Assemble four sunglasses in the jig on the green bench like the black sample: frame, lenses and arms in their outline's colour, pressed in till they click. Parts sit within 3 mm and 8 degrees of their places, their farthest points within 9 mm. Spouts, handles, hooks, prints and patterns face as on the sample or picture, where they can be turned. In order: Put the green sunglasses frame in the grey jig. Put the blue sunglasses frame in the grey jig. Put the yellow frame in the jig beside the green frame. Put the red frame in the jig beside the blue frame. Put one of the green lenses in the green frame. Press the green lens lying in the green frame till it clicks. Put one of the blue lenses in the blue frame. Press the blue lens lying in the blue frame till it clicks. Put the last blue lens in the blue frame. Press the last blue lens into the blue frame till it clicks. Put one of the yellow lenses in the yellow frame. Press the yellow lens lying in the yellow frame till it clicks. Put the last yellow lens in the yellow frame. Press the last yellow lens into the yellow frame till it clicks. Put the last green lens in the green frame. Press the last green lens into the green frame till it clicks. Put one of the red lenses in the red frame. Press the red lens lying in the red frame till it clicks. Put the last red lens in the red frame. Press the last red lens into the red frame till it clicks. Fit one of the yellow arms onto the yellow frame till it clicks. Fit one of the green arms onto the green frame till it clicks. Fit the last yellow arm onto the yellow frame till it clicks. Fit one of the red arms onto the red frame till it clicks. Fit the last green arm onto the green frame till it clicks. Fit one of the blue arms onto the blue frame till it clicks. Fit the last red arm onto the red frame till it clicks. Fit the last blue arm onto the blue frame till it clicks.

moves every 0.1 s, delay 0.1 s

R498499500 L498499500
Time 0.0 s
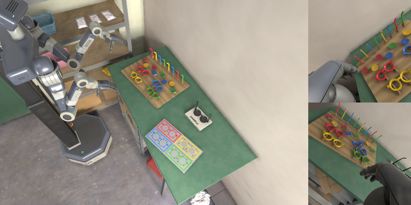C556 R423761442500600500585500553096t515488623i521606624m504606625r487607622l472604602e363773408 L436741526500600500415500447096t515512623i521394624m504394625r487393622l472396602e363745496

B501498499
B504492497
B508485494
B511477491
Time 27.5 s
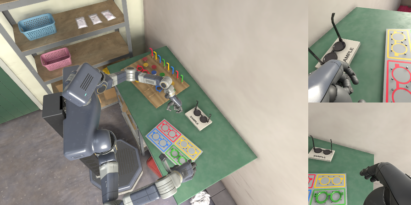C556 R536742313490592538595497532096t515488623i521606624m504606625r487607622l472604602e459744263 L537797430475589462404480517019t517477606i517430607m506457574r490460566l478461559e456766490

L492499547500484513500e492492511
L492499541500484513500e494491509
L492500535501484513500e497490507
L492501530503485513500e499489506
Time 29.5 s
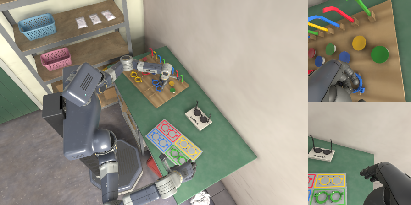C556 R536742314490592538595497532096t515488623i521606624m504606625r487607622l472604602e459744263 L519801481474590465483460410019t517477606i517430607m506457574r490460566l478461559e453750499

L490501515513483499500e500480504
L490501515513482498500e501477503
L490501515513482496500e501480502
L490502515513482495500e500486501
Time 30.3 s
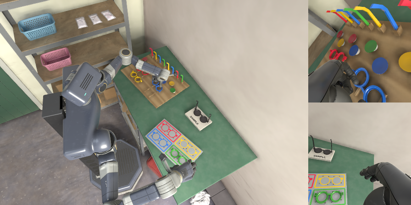C556 R536742314490592538595497532096t515488623i521606624m504606625r487607622l472604602e459744263 L512803495496600494534496406019t517477606i517430607m506457574r490460566l478461559e453736501

L495511506505492497500
L497512503502497498500
L498508501
hold
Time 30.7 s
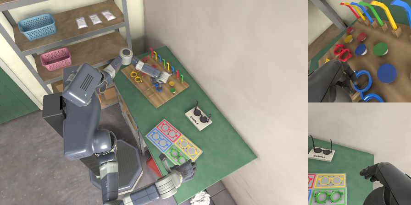C556 R536742314490592538595497532096t515488623i521606624m504606625r487607622l472604602e459744263 L510808497500600500544500410019t517477606i517430607m506457574r490460566l478461559e453738501

hold
hold
L498503501
L497508503
L497513503500501500500
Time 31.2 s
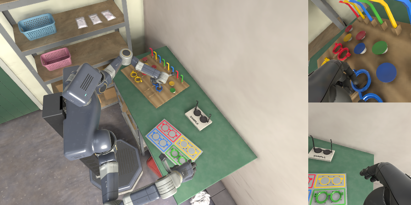C556 R536742314490592538595497532096t515488623i521606624m504606625r487607622l472604602e459744263 L510810498500600500544500410019t517477606i517430607m506457574r490460566l478461559e452739501

L497515502
L497513502
L498509501500500500500
L499505500
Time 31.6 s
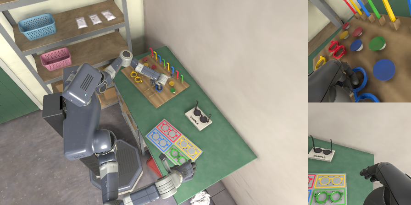C556 R536742314490592538595497532096t515488623i521606624m504606625r487607622l472604602e459744263 L509816499500600500543500410019t517477606i517430607m506457574r490460566l478461559e452742501

hold
Li500499501
Lt501496501i501503501
Lt501491501i501507501
Lt500498500i500502500r500500499l501500499
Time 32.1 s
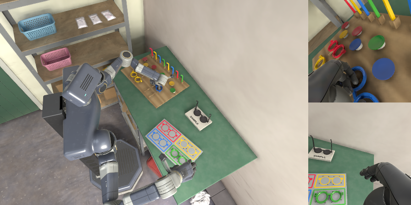C556 R536742314490592538595497532096t515488623i521606624m504606625r487607622l472604602e459744263 L509816499500600500543500410016t517475607i517431607m506457574r490460566l478461559e452742501

Lt500498498i500503499m500500497r500500497l501500497
Lt500499498
Lt500498499m500500497r500500497l501500497
Lt500497500i500503500m500500497r500500497l500500498
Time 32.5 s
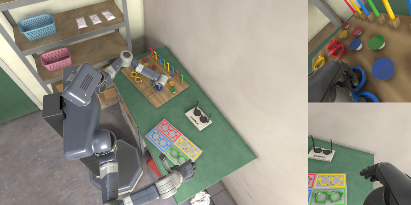C556 R536742314490592538595497532096t515488623i521606624m504606625r487607622l472604602e459744263 L509816499500600500543500410012t517473606i517434607m506456571r490460563l479461557e452742501

Lm500500497r500500497l500500498
Lt500497499m500500497r500500497l500500498
Li500504499m500500497l500499498
Lt500496498m500500497r500499498
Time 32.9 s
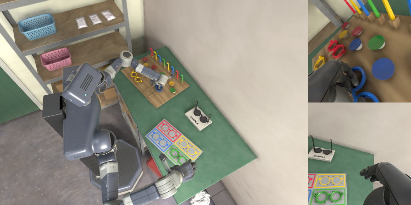C556 R536742314490592538595497532096t515488623i521606624m504606625r487607622l472604602e459744263 L509816499500600500543500410012t517472606i517434607m506456567r490460560l479461554e452742501

Lm500499498l500499499
hold
L499499500t500496499m500499499r500499499l500499499
L499494500
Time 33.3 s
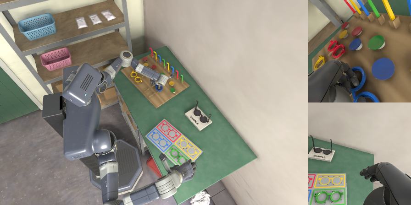C556 R536742314490592538595497532096t515488623i521606624m504606625r487607622l472604602e459744263 L509816499500600500543500410012t517472606i517434607m506455565r490459558l478459553e452742501

L499487499500501500500
L499480491500507500500e498485502
L499477480500514500500e500481501
L500483468500521500500
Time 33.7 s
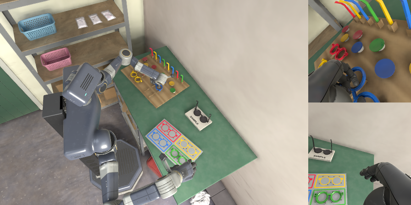C556 R536742314490592538595497532096t515488623i521606624m504606625r487607622l472604602e459744263 L510808494500600500533500405012t517472607i517434607m506455564r490458558l478459552e452736502

L501492459500528500500
L501497454500531500500e507494496
L501500453500532500500e509494494
L501501452500533499500e511494492
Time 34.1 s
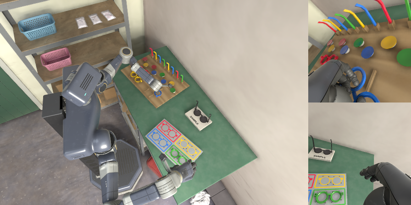C556 R536742314490592538595497532096t515488623i521606624m504606625r487607622l472604602e459744263 L511806474500600501487501401012t517472607i517434607m506455564r490458558l478459552e454733500

L500500452500533499500e511494492
L500499453500533500500e511496492
L500501452500533500500e512498491
L501501452500533499500e512497491
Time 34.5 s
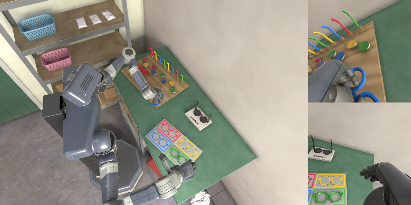C556 R536742313490592538595497532096t515488623i521606624m504606625r487607622l472604602e459744263 L511807453501600501440501420012t517472607i517434607m506455564r490458558l478459552e460731496

L501499453500533499500e512497489
L500500453499533500500e511498489
L500500453499533500500e510497491
L501499453499533499500e511497488
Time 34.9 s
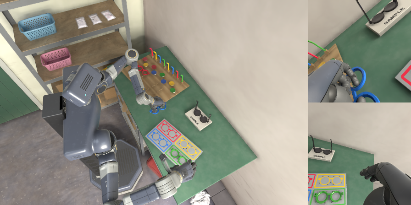C556 R536742313490592538595497532096t515488623i521606624m504606625r487607622l472604602e459744263 L512807431501600501408501460012t517472607i517434607m506455564r490458558l478459552e465730491

L501500453499532499500e511497489
L501500453499532500500e511498488
L501500453500533500500e512497486
L501500453499533499500e512496485
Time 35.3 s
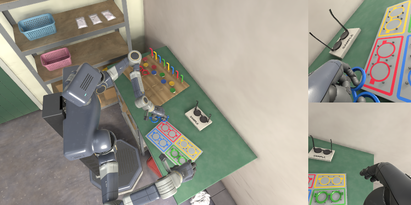C556 R536742313490592538595497532096t515488623i521606624m504606625r487607622l472604602e459744263 L513807409502600500401502510012t517472607i517434607m506455564r490458558l478459552e471728485

L501500453499533499500e513496482
L501500454499532500500e514494479
L501501456499531500500e514493477
L501505460499528500500e514496475
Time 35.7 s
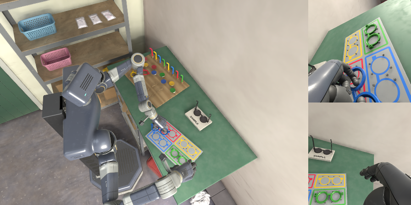C556 R536742313490592538595497532096t515488623i521606624m504606625r487607622l472604602e459744263 L514808388501600499418502557012t517472607i517434607m506455564r490458558l478459552e477725475

L500509467499523500500e512497477
L500512482499513499500e508504485
L500513495
L499508501499500500500
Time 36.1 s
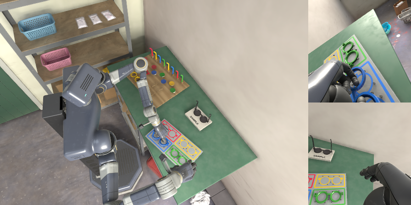C556 R536742313490592538595497532096t515488623i521606624m504606625r487607622l472604602e459744263 L515813379502600498432503574012t517472607i517434607m506455564r490458558l478459552e481727468

hold
hold
hold
L498502501
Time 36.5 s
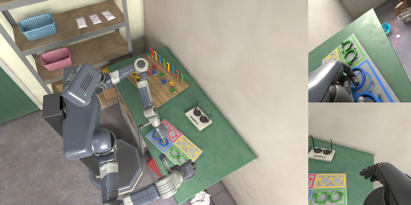C556 R536742313490592538595497532096t515488623i521606624m504606625r487607622l472604602e459744263 L514813379501600497432503573012t517472607i517434607m506455564r490458558l478459552e481728469

L497505502
L496507502
L497508501
L498507501
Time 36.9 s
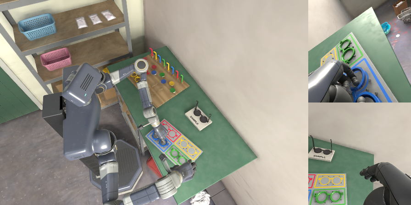C556 R536742314490592538595497532096t515488623i521606624m504606625r487607622l472604602e459744263 L514816379501600497432503573012t517472607i517434607m506455564r490458558l478459552e481731469

L499505501t500498499i501503499
Lt500499500i500501500
L499500500t500501500i500499500
Lt500502500i500498500
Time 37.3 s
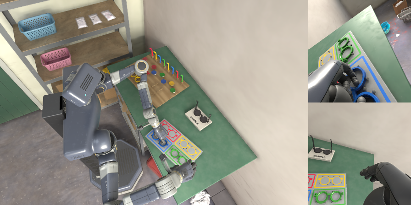C556 R536742313490592538595497532096t515488623i521606624m504606625r487607622l472604602e459744263 L514818379501600497432503573013t517472607i517434608m506455564r490458558l478459552e481732469

Lt500504501i500496500
Lt499504500
Li499498500
hold
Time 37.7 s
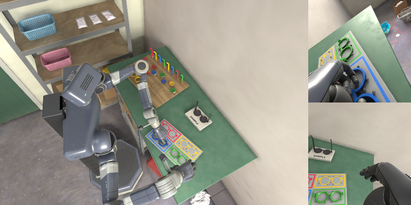C556 R536742313490592538595497532096t515488623i521606624m504606625r487607622l472604602e459744263 L514818379501600497432503573019t516476607i517430608m506455564r490458558l478459552e481732469

Lt500501500m500500502r500500501l500501501
Lm500501505r500500503l500501503
Ll501502502
Ll500500502
Lr500501501l500500501
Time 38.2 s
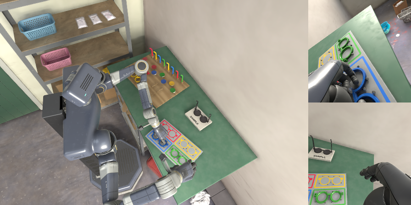C556 R536742313490592538595497532096t515488623i521606624m504606625r487607622l472604602e459744263 L514818379501600497432503573019t516477607i517430608m506456569r490459561l478460555e481732469

Lr500501501
hold
L499500501
L499500502
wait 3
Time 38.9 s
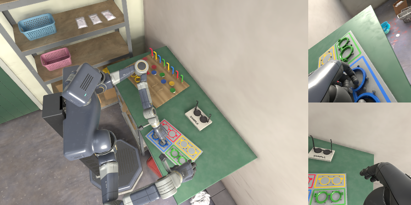C556 R536742313490592538595497532096t515488623i521606624m504606625r487607622l472604602e459744263 L514818380501600497432503573019t516477606i517430608m506456569r490460562l478460555e481732469

L499493501
L499486501e499485500
L499476500m500500502r500500502l500500501e498476500
L498468500m500500503l501501503e496472501
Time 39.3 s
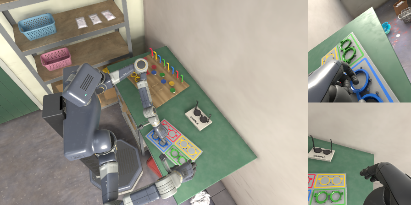C556 R536742314490592538595497532096t515488623i521606624m504606625r487607622l472604602e459744263 L514812380501600497432503573019t516477607i517430608m506456570r490460562l478460556e481726469

L499461500m500500504e494469501
L497459503r500500502l501501502e490468505
L493465518l500500502e483471516
L488474534500501501500m500500501r500500502e474477530
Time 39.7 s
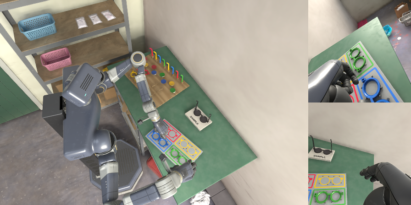C556 R536742313490592538595497532096t515488623i521606624m504606625r487607622l472604602e459744263 L513797381502600497432503573019t516477607i517430608m506456573r491460564l479461558e478716471

L484485545
L482494549500501500500e465504544
L483498550500502500500e462512544
L483500550e457521544
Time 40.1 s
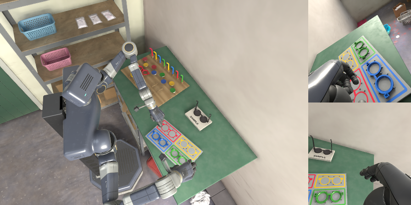C556 R536742314490592538595497532096t515488623i521606624m504606625r487607622l472604602e459744263 L506791404501600497433503575019t516477607i517430608m506456574r491460566l479461560e459712492

L483500549501501500500e453533542
L483500550501502500500e448529536
L483500551
L483500550501501501500
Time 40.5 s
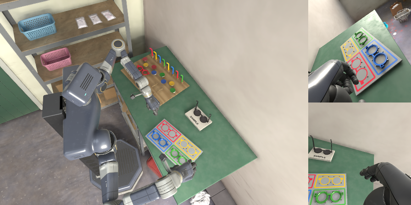C556 R536742314490592538595497532096t515488623i521606624m504606625r487607622l472604602e459744263 L498791426501600498435503576019t516477607i517430608m506456574r491460566l479461560e436723508

L482500550501502501500
L483500550e448515508
L483500550501502500500e452512503
L484499550e455512500
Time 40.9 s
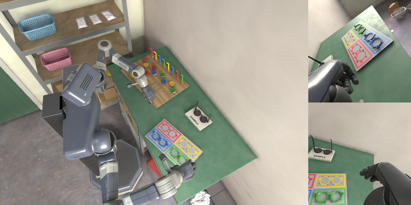C556 R536742314490592538595497532096t515488623i521606624m504606625r487607622l472604602e459744263 L491791448501600498437502577019t516477607i517430608m506456574r491460566l479461560e411730512

L483500550e458514497
Re500501500 L483500550501502500500e465512495
L483500550e471508494
L483500550501502501500e477508494
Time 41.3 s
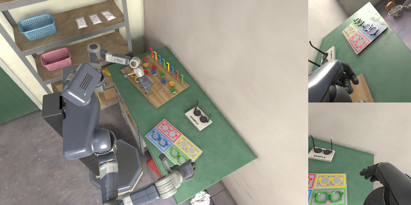C556 R536742314490592538595497532096t515488623i521606624m504606625r487607622l472604602e459744263 L483791470501600499438502579019t516477607i517430608m506456574r491460566l479461560e394735510

L483500550e483505495
L483500549e486503495
L484499549501501500500e489504496
L483500549501502500500e495501498
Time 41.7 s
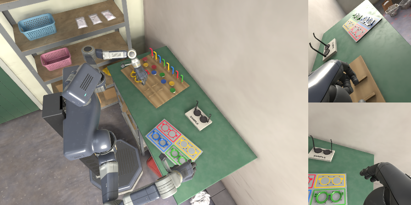C556 R536742314490592538595497532096t515488623i521606624m504606625r487607622l472604602e460744263 L476791492501600499440501580019t516477607i517430608m506456574r491460566l479461560e387738507

L483502549e497500499
L484502549501501501500e503502501
L484508548501502501500e506504502
L485516543e507507502
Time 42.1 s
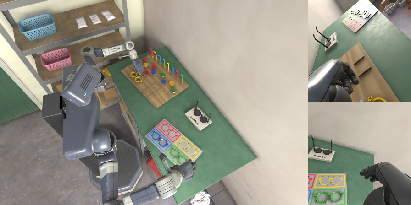C556 R536742314490592538595497532096t515488623i521606624m504606625r487607622l472604602e460744263 L469793514500600500442500581019t516477607i517430608m506456574r491460566l479461560e387739507

L490527526e506514501
L496535510e505516500
L499529502
L499517499
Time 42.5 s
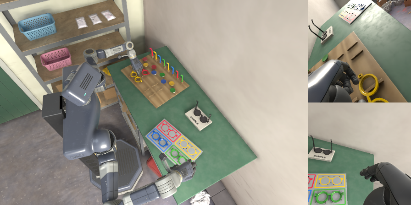C556 R536742314490592538595497532096t515488623i521606624m504606625r487607622l472604602e459744263 L466806521500600499442500581019t516477607i517430608m506456574r491460566l479461560e389745507

L499508499
hold
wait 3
L500499499
hold
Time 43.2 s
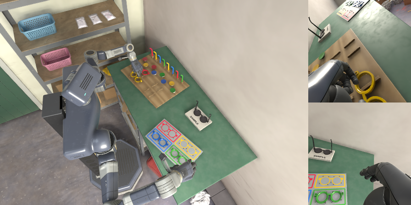C556 R536742314490592538595497532096t515488623i521606624m504606625r487607622l472604602e459744263 L466808521500600500442500581019t516477607i517430608m506456574r491460566l479461560e389746507

L500499499
hold
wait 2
L498504500
L497508500500501500500
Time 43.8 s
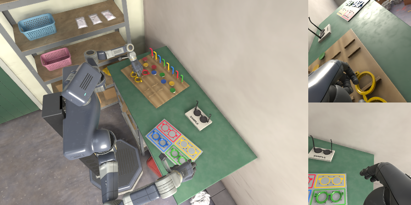C556 R536742314490592538595497532096t515488623i521606624m504606625r487607622l472604602e459744263 L466808521500600500442500581019t516477607i517430608m506456574r491460566l479461560e389747507

L496512501
L497515501
L498514500e502504500
L499510499
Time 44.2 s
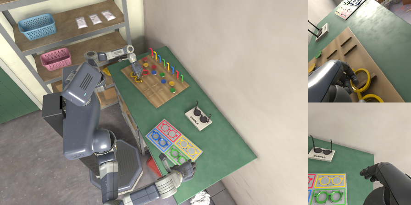C556 R536742314490592538595497532096t515488623i521606624m504606625r487607622l472604602e459744263 L465814521500600500443500582019t516477607i517430608m506456574r491460566l479461560e390750507

L499504500
hold
Li500499501
Lt501496500i501504501
Lt501490500
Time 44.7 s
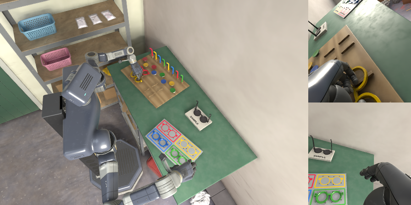C556 R536742314490592538595497532096t515488623i521606624m504606625r487607622l472604602e459744263 L465816521500600500443500582019t516477607i517430607m506456574r491460566l479461560e390750507

Lt501490500i500505500
Lt500498500i500505500
Lt500503499i500503499l500500499
Lt500501498i501504498m500500497r500500497l500500497
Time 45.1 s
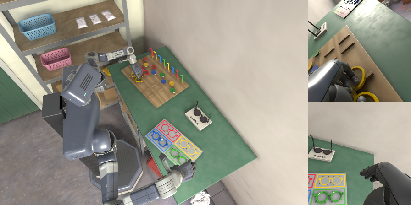C556 R536742314490592538595497532096t515488623i521606624m504606625r487607622l472604602e460744263 L465816521500600500443500582012t517472608i517433608m506456574r491460566l479461560e390750507

Lt500499498l501500497
Lt500496498i500503499m500500497
Lm500500497r499500497l501499498
Lm500500497l500500498
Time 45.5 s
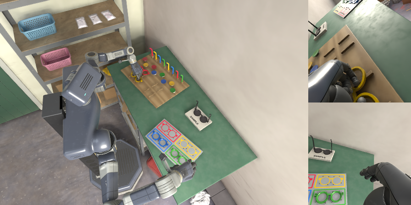C556 R536742314490592538595497532096t515488623i521606624m504606625r487607622l472604602e460744263 L465816522500600500443500582013t517473606i517434607m506456571r491460563l479461557e390750507

Li501504499m500500497r500500497l500500498
Lm500500497r500499497l500500498
hold
L499499499m500500497r500499498l500499498
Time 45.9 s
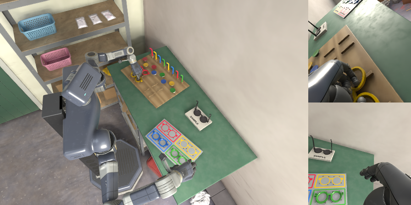C556 R536742314490592538595497532096t515488623i521606624m504606625r487607622l472604602e460744263 L465816522500600500443500582012t517473606i518434607m506456567r490459559l479460554e390750507

L499494499t499498499m500499498r500499499
L500487499t500499499i500503499m500499500l500499500
L504481492i500503499m500500502r500500501
L509478483r500500502l500500502
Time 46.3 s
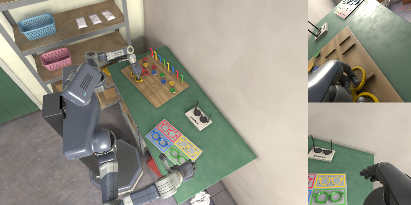C556 R536742314490592538595497532096t515488623i521606624m504606625r487607622l472604602e459744263 L465812521500600500443500582013t517473606i518434608m506455565r490458558l478459553e389748507

L516483472500499500500m500501502e499491501
L521491464e503494502
L524496459500499500500e508498503
L525498457e510501503
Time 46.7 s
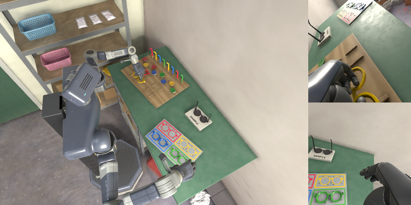C556 R536742314490592538595497532096t515488623i521606624m504606625r487607622l472604602e460744263 L474806508499600500442499581012t517473606i517434608m506456568r490458560l478459555e390745508

L526499456499498499500e515501504
L526500456e519499505
L526500456500499499500
L526500455500499500500t499499499
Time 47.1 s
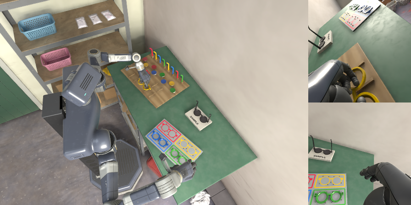C556 R536742314490592538595497532096t515488623i521606624m504606625r487607622l472604602e459744263 L486806488500600500440500580012t517473606i517434608m506456568r490458560l478459555e399745510

L526500455500498500500i501504499e529497505
L526499456m500500499l501500499e533494504
L526499456500499499500t500498499r500500499e537496502
L526500456m500499498e539496500
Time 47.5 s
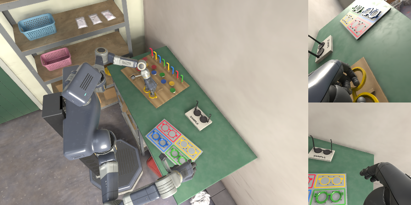C556 R536742314490592538595497532096t515488623i521606624m504606625r487607622l472604602e459744263 L498806468499600500438499579012t517473606i518434608m506456567r490458560l479459554e414743512

L526500456500499499500t500497499i501505498r500499498l500500499e543494497
L526499456500498499500e544494494
L525499456m500500499l500499499e545497490
L526500456499498500500e547497486
